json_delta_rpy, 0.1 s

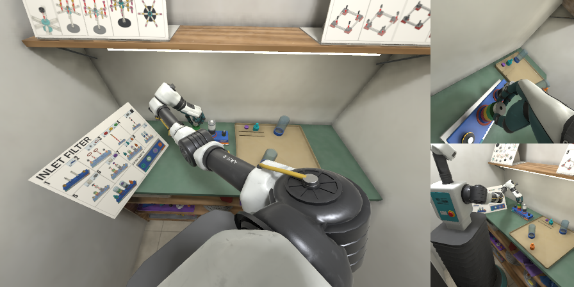R 583 -330 135, 0 0 -100, -43 -90 0, 22, tips 16 28 124, 24 64 126, 6 65 125, -10 43 56, -22 41 51. Base. Head -38 50. Camera 61 -51 669, 49 -39 -78, -62 -79 1

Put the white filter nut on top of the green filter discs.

{"arm": {"position": {"x": -0.1, "y": -1.4, "z": -0.8}, "rotation": {"roll": 0.0, "pitch": 0.0, "yaw": 1.1}, "grip": 0.22, "thumb": {"thumb_x": 0.0, "thumb_y": -4.1, "thumb_z": 0.0}, "index": {"index_x": 0.1, "index_y": 3.0, "index_z": 0.0}, "middle": {"middle_x": 0.0, "middle_y": 2.0, "middle_z": 0.1}}}
